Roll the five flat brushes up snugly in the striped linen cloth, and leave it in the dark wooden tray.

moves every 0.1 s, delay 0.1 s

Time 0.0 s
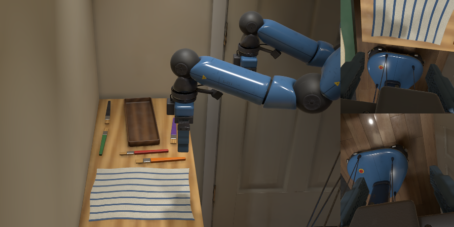C531 R570692605500600500503500600094e646657597 L517690528500600500503500600094e593640505

hold
B501499501
B505496504
B510492508
B516488512
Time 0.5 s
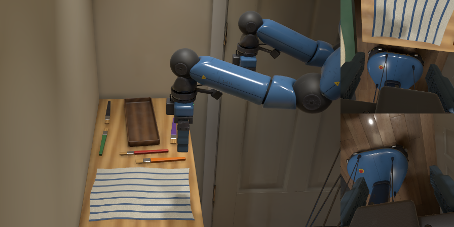C531 R568692605500600500501500600094e643657598 L516690527500600500501500600094e592640505

B520485515
B524482518
B527480520
B530478522
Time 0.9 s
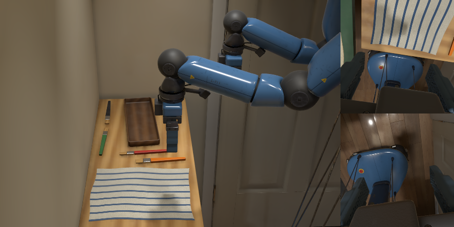C531 R554692608500600500496500600094e630657605 L506690527500600500496500600094e584640509

B532477524
B534475526
B534475526
B534475526
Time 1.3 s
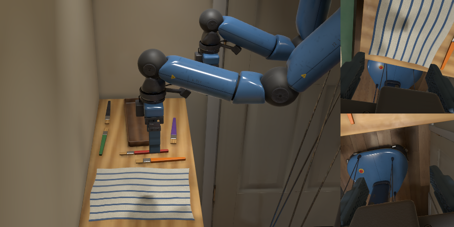C531 R534692610500600500488500599094e610657613 L493690526500600500488500599094e572640514

B533476525
B532477524
B530479523
B526481520
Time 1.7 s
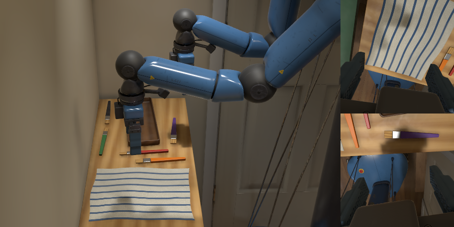C531 R515692610500600500481500598094e591657619 L480690524500600500481500598094e560640517

B522483517
B518486514
B514490511
B509493507
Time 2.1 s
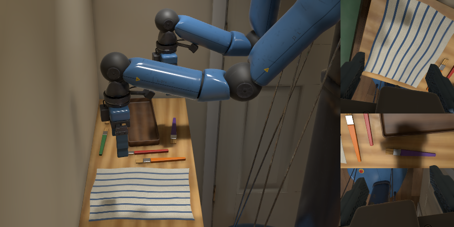C531 R503693610500600500476500597094e579657622 L473690522500600500476500597094e553640519

L502499499
hold
hold
hold
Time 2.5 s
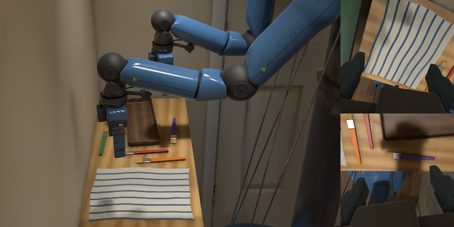C531 R503692610500600500476500597094e578657622 L472690521500600500476500597094e552640519

hold
hold
R503504509500486500460 L521506497500503503460
R508506517500471500460 L545510494499506507460
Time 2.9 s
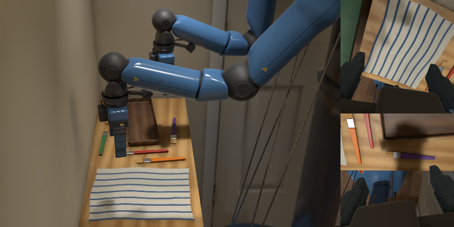C531 R503693611500600500467500595094e579657622 L476691521498600500478500597094e556643519

R512506519500466500460 L556511492499507508460
R513505519500466500500 L556509492499507508500
R512506519500467500460 L554511492499507507460
R509508519500467500472 L552512493499507507460
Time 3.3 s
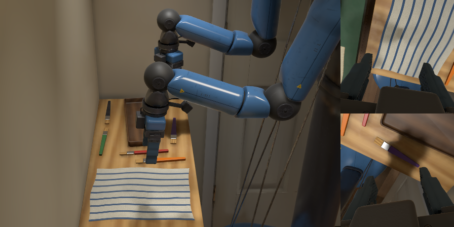C531 R508696620500600499425501566054e585657623 L500696517486599500489499599058e586655518

R508509519501466500500 L551512493498507507472
R508508519501466500500 L547511493498506507500
R509507519500466500500 L529506496499504504500
R510506518500469500500 L510502499
